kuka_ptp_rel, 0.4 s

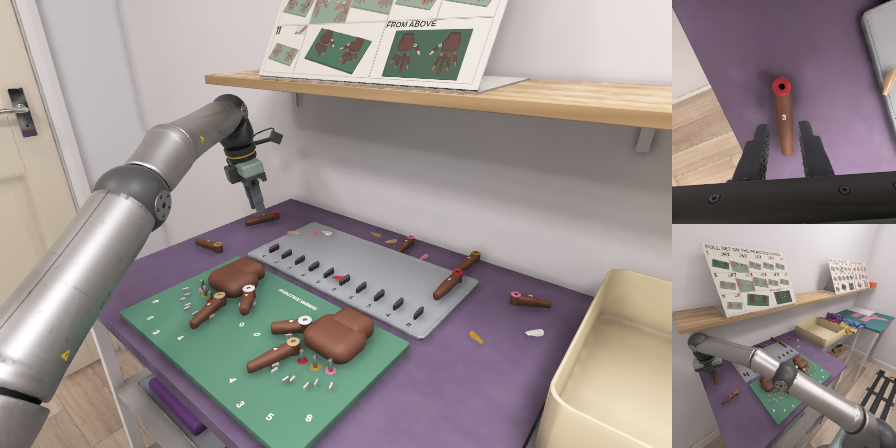R joints -29 60 7 27 -14 87 49, 685 343 45, 16 -6 -98, -30 -95 0, 27. Torso joints 299. Base. Camera 125 -398 414, 68 60 -42, 65 -76 -2

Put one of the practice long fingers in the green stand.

PTP_REL {A1 0.46, A2 -0.23, A3 -0.22, A4 4.38, A5 0.11, A6 -4.05, A7 0.93}
